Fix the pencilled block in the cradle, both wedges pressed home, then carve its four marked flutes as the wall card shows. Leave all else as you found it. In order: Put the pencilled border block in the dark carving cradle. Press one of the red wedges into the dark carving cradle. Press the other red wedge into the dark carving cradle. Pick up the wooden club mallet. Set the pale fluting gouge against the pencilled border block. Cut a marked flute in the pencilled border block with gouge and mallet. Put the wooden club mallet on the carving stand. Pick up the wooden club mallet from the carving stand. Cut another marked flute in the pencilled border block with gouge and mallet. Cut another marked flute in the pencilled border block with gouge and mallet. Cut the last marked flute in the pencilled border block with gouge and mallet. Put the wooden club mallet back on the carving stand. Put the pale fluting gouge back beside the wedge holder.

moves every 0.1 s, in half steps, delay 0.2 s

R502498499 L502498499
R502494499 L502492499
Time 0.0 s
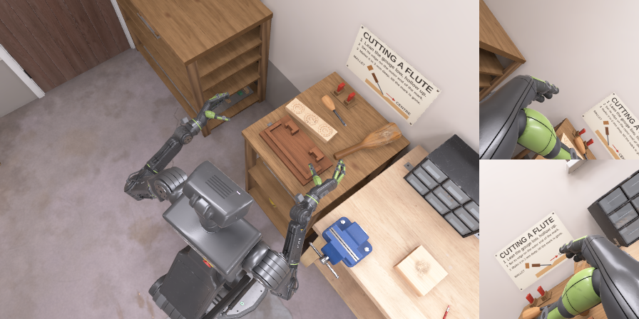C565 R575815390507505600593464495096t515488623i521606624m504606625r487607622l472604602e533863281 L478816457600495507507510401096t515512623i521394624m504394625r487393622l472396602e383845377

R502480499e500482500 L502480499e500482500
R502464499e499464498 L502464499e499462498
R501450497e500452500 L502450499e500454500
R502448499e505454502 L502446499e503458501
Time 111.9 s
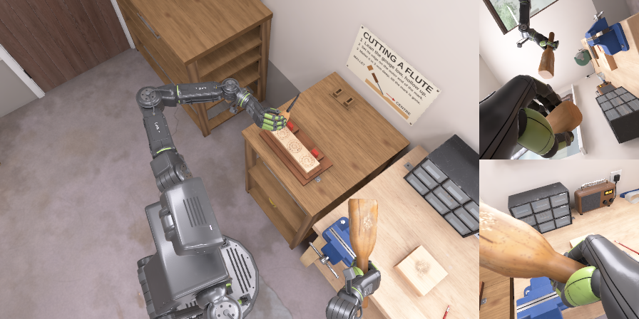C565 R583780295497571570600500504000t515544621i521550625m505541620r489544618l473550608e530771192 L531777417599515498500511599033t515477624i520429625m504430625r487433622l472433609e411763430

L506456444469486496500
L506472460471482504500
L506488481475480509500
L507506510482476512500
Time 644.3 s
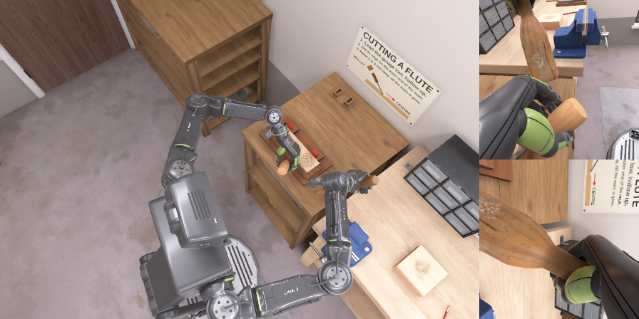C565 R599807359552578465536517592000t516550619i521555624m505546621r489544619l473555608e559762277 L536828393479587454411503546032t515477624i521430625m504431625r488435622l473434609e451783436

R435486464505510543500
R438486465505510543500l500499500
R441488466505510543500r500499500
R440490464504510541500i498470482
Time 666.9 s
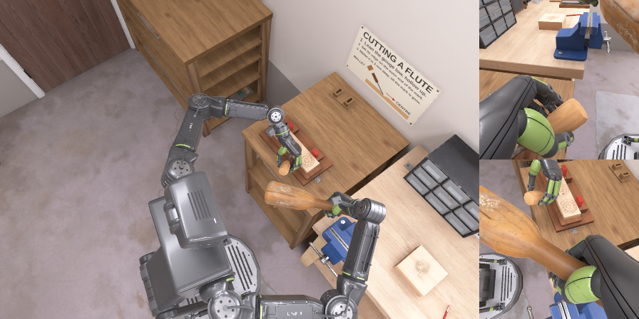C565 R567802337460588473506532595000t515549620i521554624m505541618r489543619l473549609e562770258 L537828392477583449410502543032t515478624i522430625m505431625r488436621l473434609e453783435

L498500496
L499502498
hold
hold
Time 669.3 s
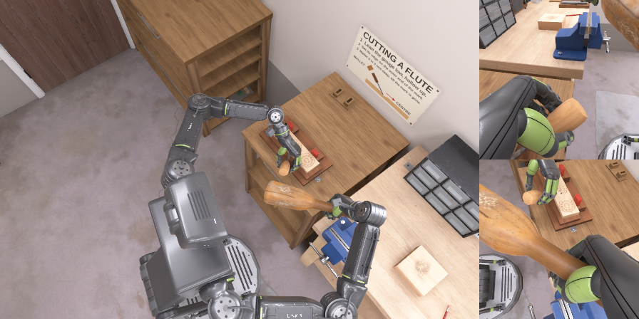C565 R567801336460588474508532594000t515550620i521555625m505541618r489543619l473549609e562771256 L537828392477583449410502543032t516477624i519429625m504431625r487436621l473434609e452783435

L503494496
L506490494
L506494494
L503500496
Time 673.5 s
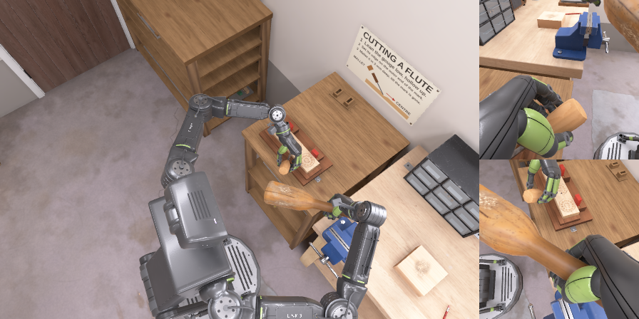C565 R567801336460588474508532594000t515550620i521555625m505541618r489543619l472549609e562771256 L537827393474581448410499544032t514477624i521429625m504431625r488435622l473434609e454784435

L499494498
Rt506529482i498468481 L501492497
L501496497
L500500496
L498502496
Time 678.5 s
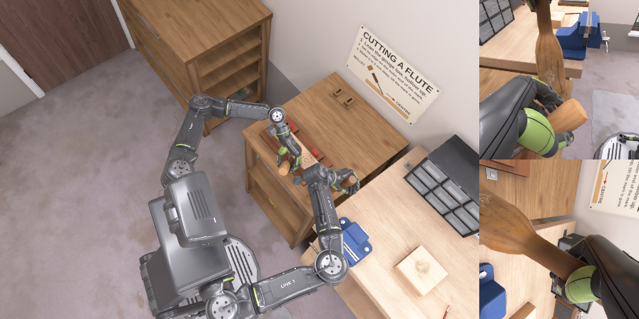C565 R589806359559565453541526587000t515550620i521554624m505540618r489543619l473548609e556757284 L537828392474581448410499544032t515478624i521430625m504431625r488436622l473434609e454784435

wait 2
R496494497501500502500
R498498496499500498500t504516492i499482492
Rt500499500i500499500
Rt500498500i501501499m499502500r500502500l500502500
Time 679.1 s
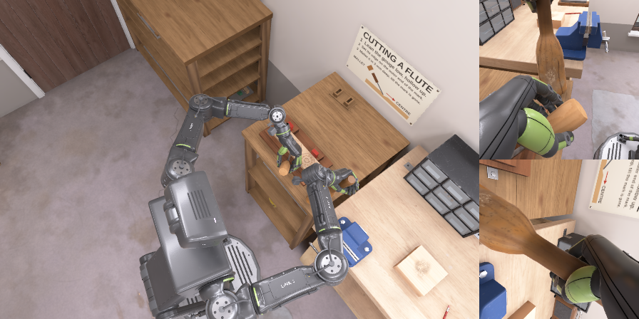C565 R589806359560564452541526587000t515550620i521554624m505540618r489543619l473549609e556757284 L537828392474581448410499544032t515478624i521430625m504431625r488436622l473434609e454784435

Rt500496500i502501499m499505500r500505500l499504500
Rt499490502i501505499m498510502r499511501l499512500
Rt499483505i501506500m498514505r499516503
Rt498479505i501502500m499514506l500508500
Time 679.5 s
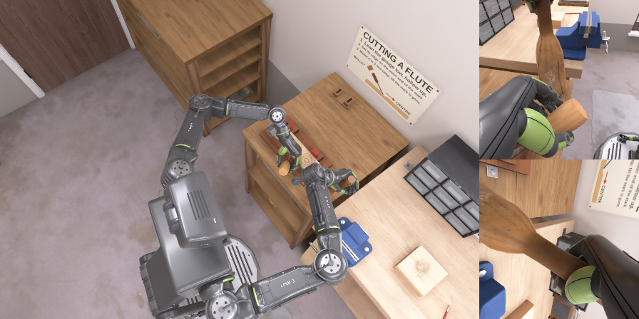C565 R589806359561563452542526587000t516549619i521558625m505541617r489544618l472550609e556757284 L537828392474581448410499544032t515478624i521430625m504431625r488436622l473434609e454784435

R498498496t499490503i500500501m499511505r500508502l501506500
R496504497501500497500t500498501m501507503
R495516498502500495500r500502500
R491528500501502490500
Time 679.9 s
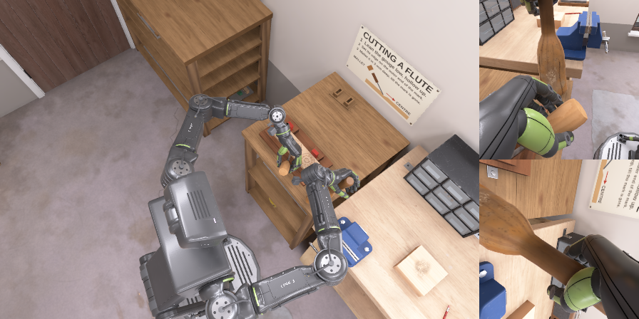C565 R589806359560564452541526587015t514530624i521562625m503558624r488560621l472562609e556757284 L537828392474581448410499544032t515478624i521430625m504431625r488436622l473434609e454784435

R492532502502504487500
R490536503504504486500
R490534503502502487500
R491526500501502488500
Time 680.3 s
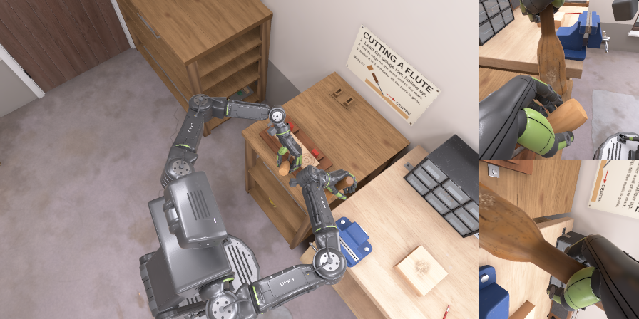C565 R588811359564560452544523587015t515531624i521562625m504561625r488562621l473565609e556761286 L537828392474581448410499544032t515478624i521430625m504431625r488436622l473434609e454784435

R495518498502502492500
R499508498
hold
hold
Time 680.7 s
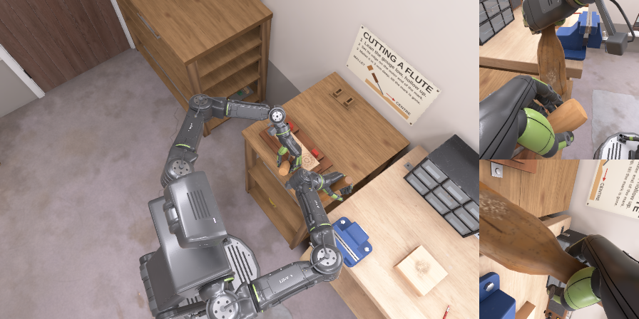C565 R586817360567556452547517586015t515531624i521562625m504561625r488562621l473565609e555765289 L537828392474581448410499544032t515478624i521430625m504431625r488436622l473434609e454784435

R498498496
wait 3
R500498500
hold
R500498500
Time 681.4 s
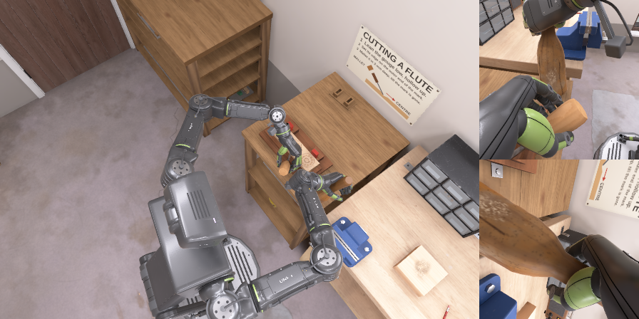C565 R586818360567556452547517586015t515531624i521562625m504561625r488562621l473565609e555765289 L537828392474581448410499544032t515478624i521430625m504431625r488436622l473434609e454784435

hold
hold
Rt500504500i500496500m500497500r499497500l500498501
Rt500505500i500495500m500496500r499496500l500496500
Rt501500500i500495500m500495500r500495500l500495500
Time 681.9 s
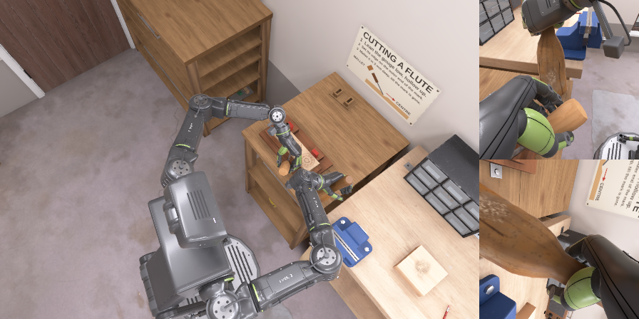C565 R587818361567556452547517586015t515531624i521562625m504561625r488562621l473565609e555765289 L537828392474581448410499544032t515478624i521430625m504431625r488436622l473434609e454784435

Rt500498500i500494500m500495500r500495500l500495500
Ri500494500m500495500r500495500l500495500
Ri500495500m500495500r500495500l500495500
Rt500505499i500498499m500500499r500494500l500493500
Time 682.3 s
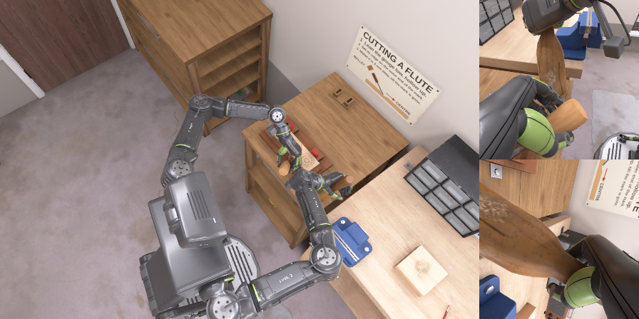C565 R587818361567556452547517586008t515533624i521556626m504556625r487557622l472559609e555765289 L537828392474581448410499544032t515478624i521430625m504431625r488436622l473434609e454784435

Rt502522493i499490495m501496498r500494500
Rt505539481i498481490m501491495l501496500
Rt508544470i498475485m501487493
Rt508538473i497473483l500499500
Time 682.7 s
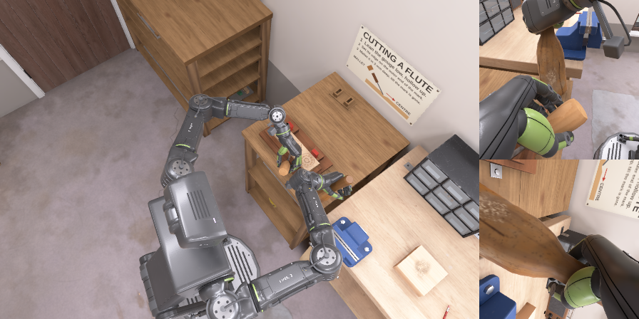C565 R587818361567556452547517586000t515539623i521549624m504552624r487549622l472552609e555765289 L537828392474581448410499544032t515478624i521430625m504431625r488436622l473434609e454784435

Rt508535475i497470482m501489494r500499500l500499500
Rt508534476l500499500
Rt508534478i497471483 Lm500509498
R498498496500500500500t508534478
Rt509536476i496470482
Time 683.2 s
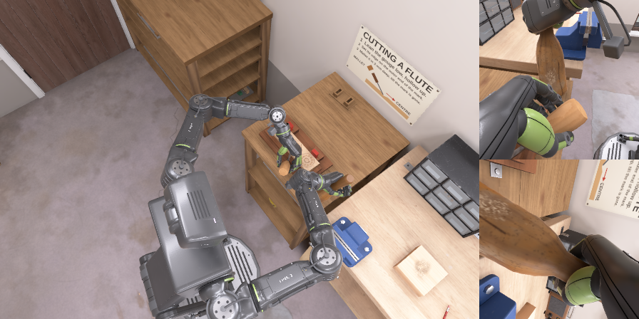C565 R587818361568556452547517586000t514547620i521549625m504548623r487547622l472549609e555765289 L537828392474581448410499544032t515478624i521430625m504431625r488436622l473434609e454784435

Rt509537475i496469481m502489494
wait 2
R498492496i496469481
R501488497500500504500
R511480494503502510500t509537475i496468480
R520472491505502518500e506482486
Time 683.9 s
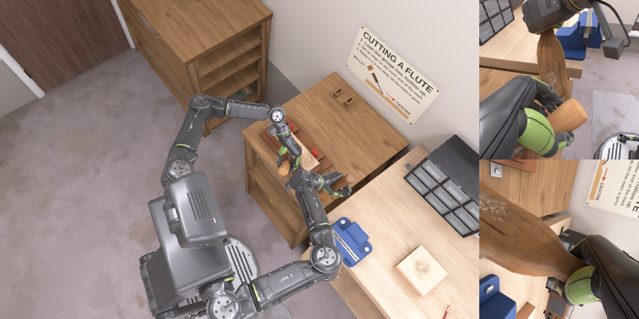C565 R587818361568556452548517586000t514546621i521549625m503546623r487547622l472549609e555765289 L537828392474581448410499544032t515478624i521430625m504431626r488436622l473434609e454784435

R529472487508502527500
R533472485510504535500
R524476480509506538500i496467479
R505478479509504538500
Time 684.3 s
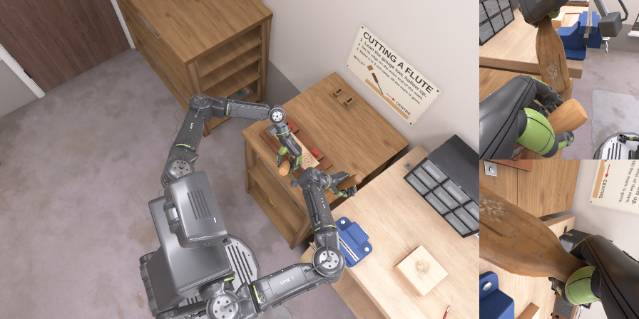C565 R591815359560564452547521586000t514546621i521549625m503546622r487547622l472549609e556763286 L537828392474581448410499544032t515478624i521430625m504431626r488436622l473434609e454784435

R477478474510504540500t510537476
R454476470511504542500
R442478468509504543500
R439480467509504543500t510537475
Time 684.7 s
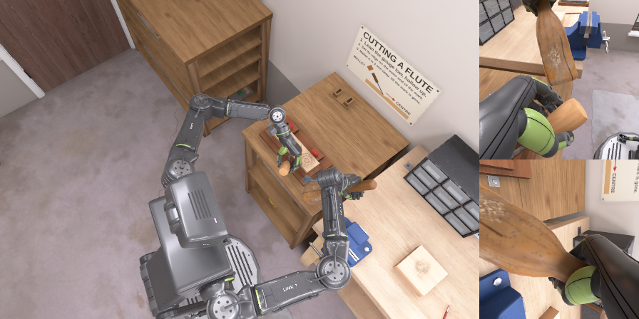C565 R592812355539580454543528586000t514546621i521549625m503546622r487547622l472549609e558762280 L537828392474581448410499544032t515478624i521430625m504431626r488436622l473434609e454784435

R437480468509504543500i496466478e508506468
R437480468509506543500e506502465
R435480467510506544500 Le504500500
R434482465509506545500
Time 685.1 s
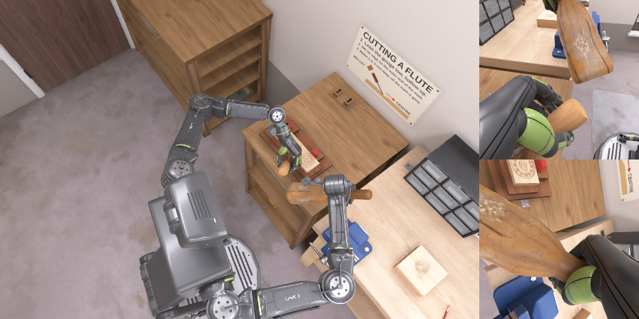C565 R578809349514590458537535586000t514546621i521549625m503546622r487547622l472549609e560763271 L537828392474581448410499544032t515478624i521430625m504431626r488436622l473434609e454784435

R440480469508504541500
R450488470508504536500
R465488481505504527500
R477490487503502519500
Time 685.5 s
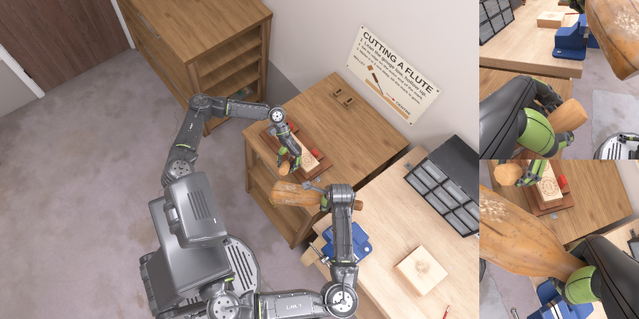C565 R564806342486592463529539587000t514546621i521549625m503546622r487547622l472549609e561765263 L537828392474581448410499544032t515478624i521430625m504431626r487436622l473434609e454783435

R487494493t510536476i496465477m502490495
hold
R496494497503500505500
R499494498
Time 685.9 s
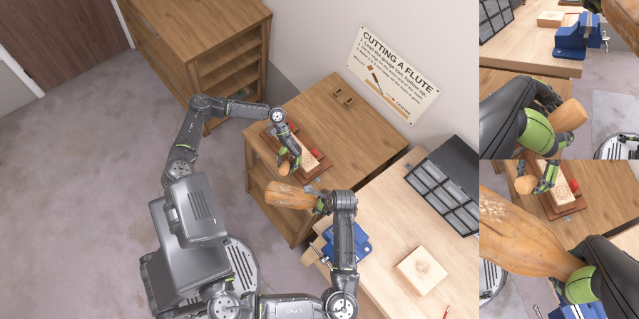C565 R559805340475590465526541588000t514546621i521549625m504545623r487547622l472549609e562767260 L537828392474581448410499544032t515478624i521430625m504431626r487436622l473434609e454784435

hold
hold
L501494497
L503490496
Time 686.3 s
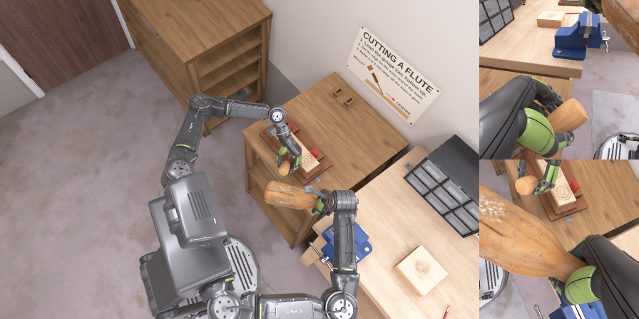C565 R559805340474590465525541588000t514546621i521549625m504545623r487547622l472549609e562767260 L537828392474581448410499544032t515478624i521430625m504431626r487436622l473434609e454784435

L503494496
Rt510536477i496464476 L501502497
Lt503463486m501509497r500503499
hold
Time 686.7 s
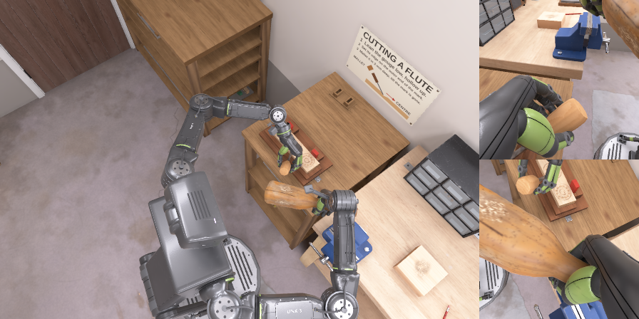C565 R559805340474590465525541588000t514546621i521549625m504545623r487547622l472549609e562767260 L538827392474581448410499544032t515478624i521430625m504431626r487436622l473434609e455783435

hold
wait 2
L500498500
hold
hold
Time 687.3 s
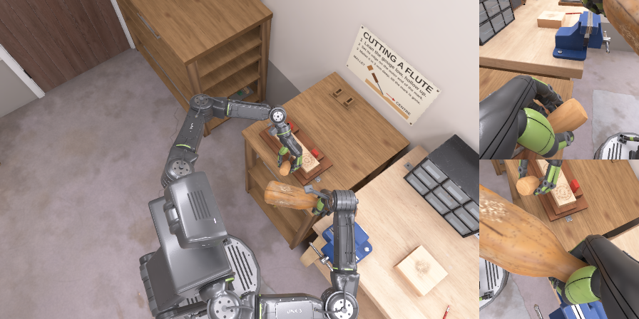C565 R559805340474590465525541588000t514546621i521549625m504545623r487547622l472549609e562767260 L538828392474581448410499544032t515478624i521430625m505431626r487436622l473434609e455784435

Rt511536477i496463475m501490494
hold
R503500505504504503500
R530532547507516496500 L498498496
R557566592509530488500
R562582619508540482500 L499500498
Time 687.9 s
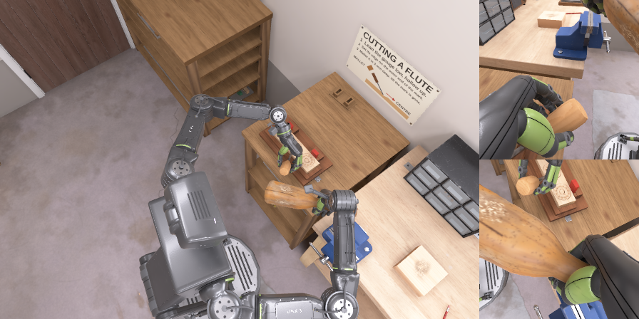C565 R559805340474590466526541588000t515545621i521549625m505545623r487547622l472549609e562767260 L538828392474581448410499544032t515478624i521430625m505431626r487436622l473434609e455784435

R545564605506536481500 Lt503463486r501504499
R495490496504498503500i496463474
R450412373501462522500t512541475i496468477l502495498e521476391 L496492484t509462486i499519493r501508498
R443398344500456525500t512539476i496466476l501496499
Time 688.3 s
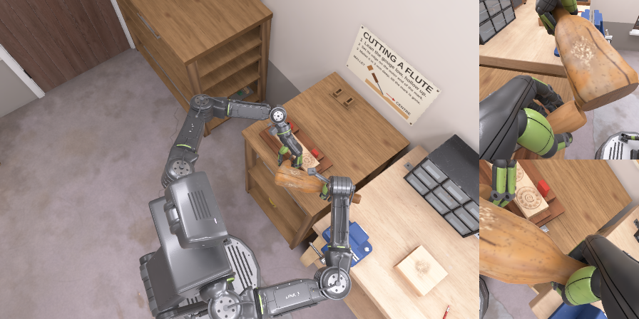C565 R570821362478594474548534581000t514543622i521546624m505543623r487547622l472551610e559772277 L538829394474582449410499543032t510478624i521432625m505431626r487434622l473434609e455784435

R463434406502474517500t510537477i496463474
R488476473500492509500 Lt507462486i499521493m499509496r500504498
Lr500502499
hold
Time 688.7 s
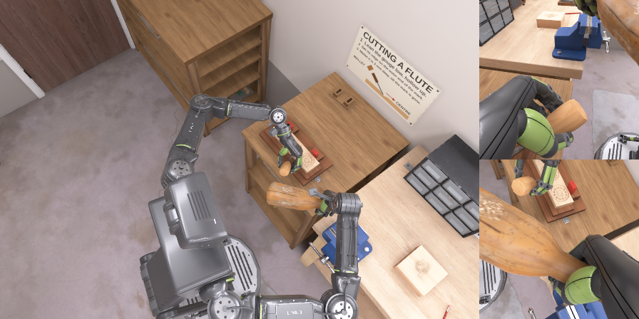C565 R561806339473591468523538590000t515545621i521549625m505543623r487547622l473547609e562769258 L538828391474581448410499544032t514478624i521430625m505431626r487436622l473434609e455784435

R497494499 Lt504462486m500509497r501504499
hold
hold
hold
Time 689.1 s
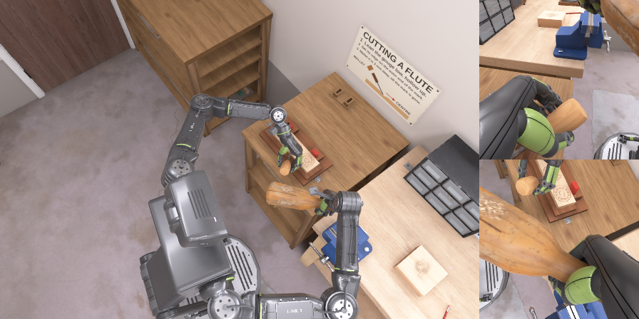C565 R561806340473590467522540589000t515545621i521549625m505543623r487547622l473547609e562769259 L538829393474581448410499544032t515478624i520430625m504431625r487436622l473434609e455784435

R497492495 L497496495
hold
R498494496 L498496496
hold
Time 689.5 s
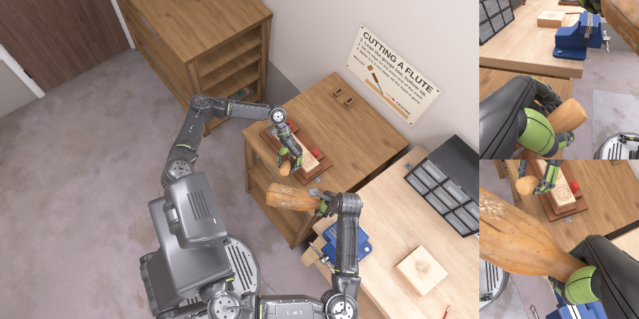C565 R561806339473590467522539589000t515545621i521549625m505543623r487547622l473547609e562769258 L538828392474581448410499544032t515478624i520430625m504431625r488436622l473434609e455784435

hold
L502492495
L503490494
L503496496t503463486r500503499
L501502497
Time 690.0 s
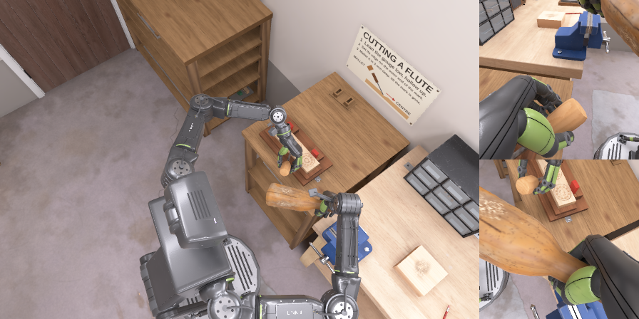C565 R561806339473590467522539589000t515545621i521549625m505543623r487547622l473547609e562769258 L538828392474581448410499544032t515478624i520430625m504431625r488436622l473434609e455784435

hold
hold
hold
hold
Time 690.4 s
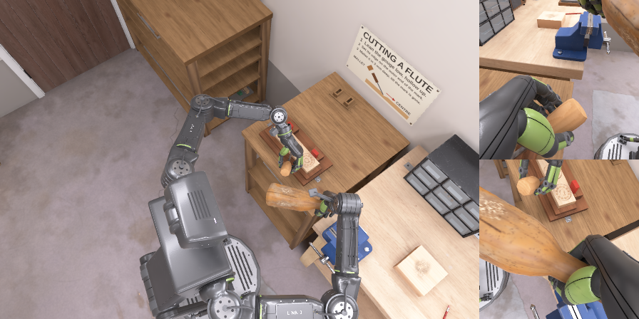C565 R561806339473590467522539589000t515545621i521549625m505543623r487547622l473547609e562769258 L539828391474581448410499544032t515478624i520430625m504431625r487436622l473434609e455784434

hold
L499498498
L498498501
hold
L499498498t502463486
hold
R503498505503502501500
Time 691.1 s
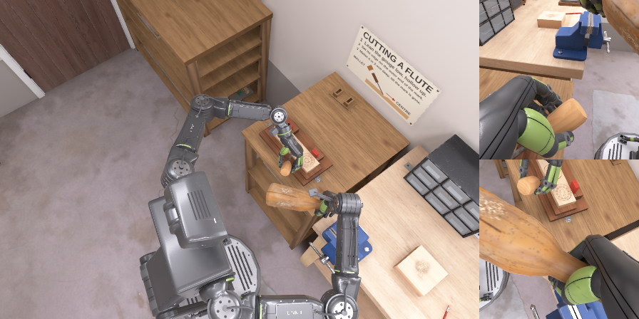C565 R561806339473590467522539589000t515545621i521549625m505543623r487547622l473547609e562769258 L539828392474581448410499544032t515478624i520430625m504431625r487436622l473434609e455784434

R530526552504516495500 L498498496
R557556601507532487500
R560574624506542481500 L499500498
R543562604504538482500 Lr501505498
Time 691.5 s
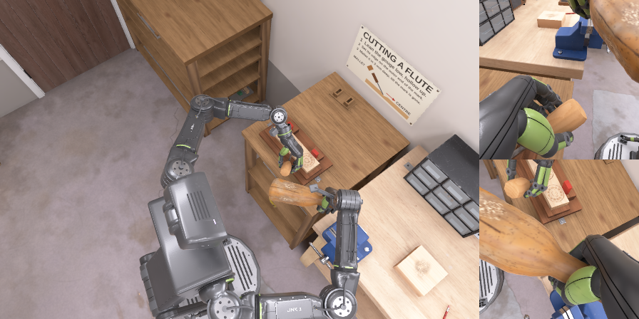C565 R565810346474592470531537588000t515545621i521549625m505543623r487547622l473547609e561769262 L538828391474581448410499544032t514478624i520430625m504431625r487436622l473434609e456784434

R493488490504498503500
R450410370502462524500t511540475i496467476l501497499e522476388 Lt510462486i501519494r501507498
R449402346500458525500t508542471i496472483l500498499
R469442412501476515500i496469482
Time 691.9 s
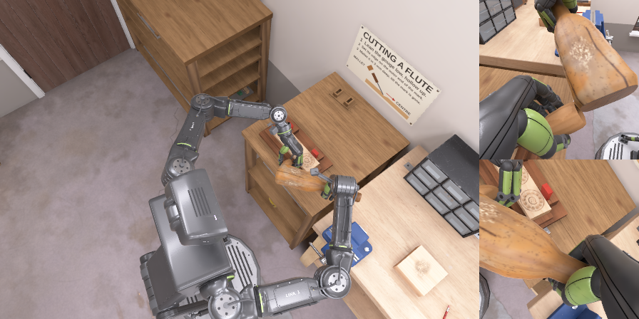C565 R569815356476593472538536586000t515544621i521548625m505543622r487547622l473548609e559772275 L539829393474581447410499544032t510479624i520432625m504431625r488434622l473434609e455784434

R489478476t508540472
R498492505498500505500t508539473i495468480
hold
hold
